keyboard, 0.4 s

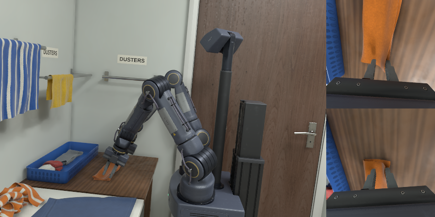R -200 522 1596, -35 93 3, 93 35 -8, 24. L -222 523 1392, -36 93 3, 93 36 -8, 24. Base. Camera 552, 1 13 99, 100 -8 0

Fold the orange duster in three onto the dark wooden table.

R> d2 r12 w1 q2 l6 L> d5 r12 s1 q2 l7
